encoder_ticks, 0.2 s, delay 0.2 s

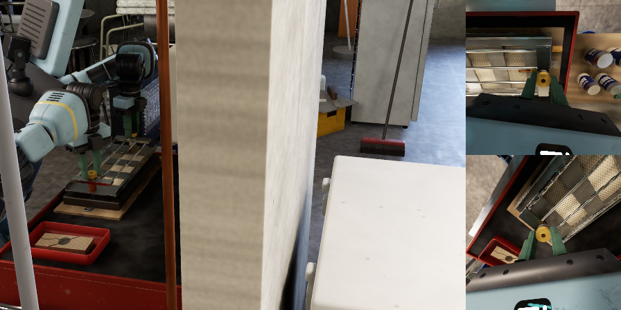R joints 139 38 -82 121 -66 98 -61, 379 -131 106, 0 0 -100, 53 85 1, 27. L joints 144 44 -88 123 117 -96 68, 376 165 106, -1 0 -100, 22 97 0, 26. Torso joints 385. Base. Camera 1052 -1462 798, -20 89 -40, 98 22 1
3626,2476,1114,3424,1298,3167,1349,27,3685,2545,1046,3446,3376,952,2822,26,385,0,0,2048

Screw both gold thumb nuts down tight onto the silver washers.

3700,2481,1030,3424,1326,3110,1945,15,3615,2543,1126,3447,3353,909,2222,15,385,0,0,2048
